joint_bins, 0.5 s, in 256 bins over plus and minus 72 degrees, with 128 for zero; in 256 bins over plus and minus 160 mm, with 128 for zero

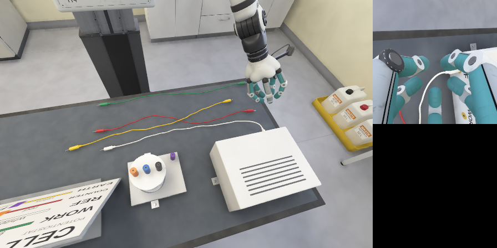R joints -50 51 91 84 -5 20, 550 544 992, 46 41 -79, 58 -81 -8, 34, tips 0 -25 146, 24 -8 147, 15 20 147, -14 20 146, -24 -7 147. Torso joints 835. Base. Camera 853 133 1444, -48 18 -86, 25 97 6

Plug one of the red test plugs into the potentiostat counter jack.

129 128 129 108 132 145 54 128 128 128 128 128 128 128 128 128 128 128 128 128 128 128 128 128 128 128
